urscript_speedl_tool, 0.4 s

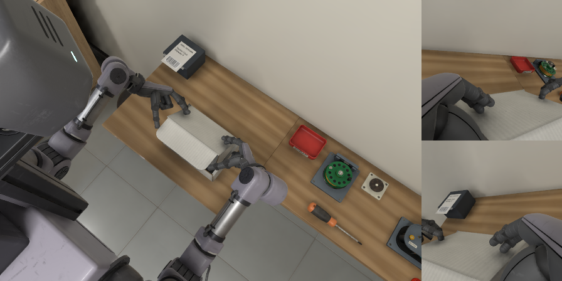R 38 966 331, -82 53 20, 41 31 86, 96, tips 15 -11 123, 26 104 124, 5 106 125, -11 40 66, -27 37 59. L -110 966 451, 37 53 -77, -76 -31 -58, 96, tips 15 10 124, 26 -103 125, 5 -104 125, -11 -40 66, -27 -38 59. Base. Camera 1132, 1 93 36, 100 -1 0

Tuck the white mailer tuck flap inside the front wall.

speedl(in_tool([0.003, 0.005, 0.034, -0.55, -0.02, 0.10]), a=5) # right
rq_move(0) # right
set_thumb([0.000, 0.002, 0.003]) # right
set_index([0.001, -0.003, 0.003]) # right
set_middle([0.000, -0.003, 0.002]) # right
set_ring([0.000, 0.000, 0.000]) # right
set_little([0.000, 0.000, 0.000]) # right
speedl(in_tool([0.002, -0.005, 0.032, 0.55, -0.01, -0.09]), a=5) # left
rq_move(0) # left
set_thumb([0.000, 0.000, 0.000]) # left
set_index([0.000, 0.000, 0.000]) # left
set_middle([0.000, 0.003, 0.000]) # left
set_ring([0.000, 0.000, 0.000]) # left
set_little([0.000, 0.000, 0.000]) # left
set_base([0.000, 0.000, 0.000])
